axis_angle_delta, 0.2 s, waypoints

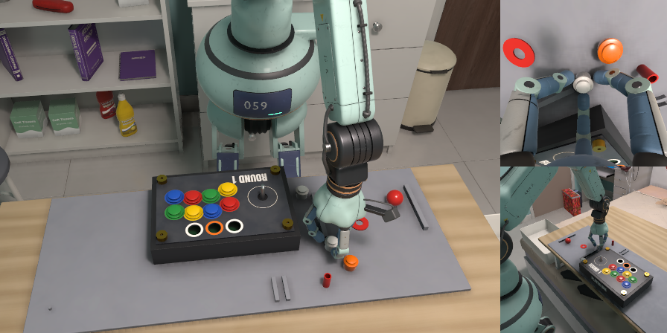R 486 107 814, 1 0 -100, 57 -82 1, 31, tips 0 -23 147, 20 12 146, -20 12 146. Base. Camera 1059 -87 1583, -71 4 -70, 5 100 1

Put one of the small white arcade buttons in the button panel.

position: 0.0 0.0 0.0; gripper: 2.3; thumb: 0.0 0.5 0.0; index: -0.4 -0.2 0.0; middle: 0.4 -0.2 0.0
